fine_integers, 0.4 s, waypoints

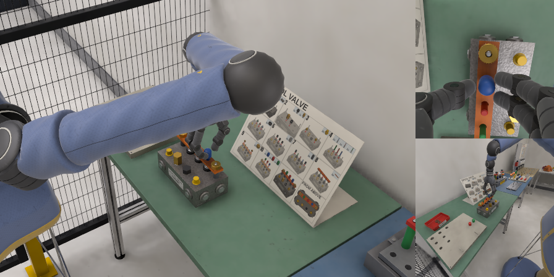R 623 -261 132, 1 0 -100, -99 12 0, 25, tips 0 -24 176, 15 22 177, -15 23 178. Base. Camera -191 -1191 1174, 51 59 -63, 75 -66 0
62316,-26096,13189,-20791,23483,-32,2455,0,-2410,17575,1517,2241,17722,-1517,2350,17793,0,0,0

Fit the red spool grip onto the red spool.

62445,-21993,15835,-20790,23480,-39,2821,0,-2549,17655,1517,2410,17805,-1517,2519,17793,5,3,7
